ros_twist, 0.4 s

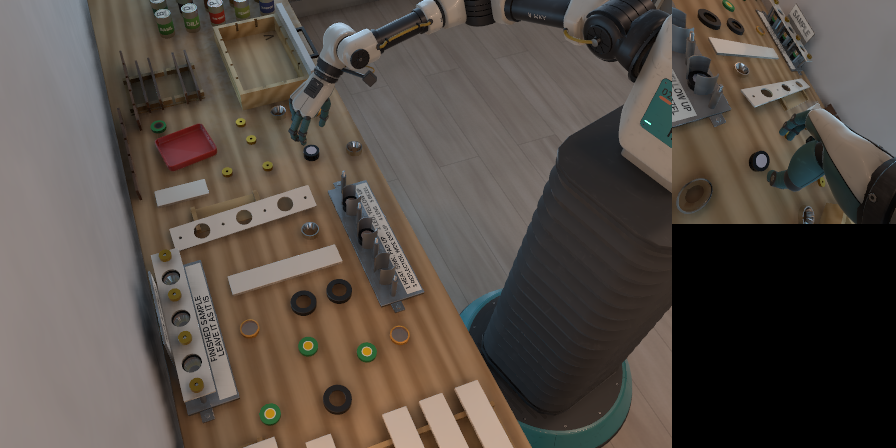R 408 -610 97, 3 -9 -100, 97 24 1, 58, tips 15 10 124, 24 83 126, 6 83 126, -10 41 66, -21 39 59. Base. Camera 969 307 1158, -34 -49 -80, -82 57 0

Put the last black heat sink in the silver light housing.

twist: {linear: {x: -0.001, y: -0.013, z: -0.054}, angular: {x: -0.01, y: 0.00, z: 0.03}}
gripper: {position: 0.059}
thumb: {thumb_x: 0.000, thumb_y: 0.000, thumb_z: 0.000}
index: {index_x: 0.000, index_y: 0.000, index_z: 0.000}
middle: {middle_x: 0.000, middle_y: 0.000, middle_z: 0.000}
ring: {ring_x: 0.000, ring_y: 0.000, ring_z: 0.000}
little: {little_x: 0.000, little_y: 0.000, little_z: 0.000}
cmd_vel: {linear: {x: 0.000, y: 0.000}, angular: {z: 0.000}}
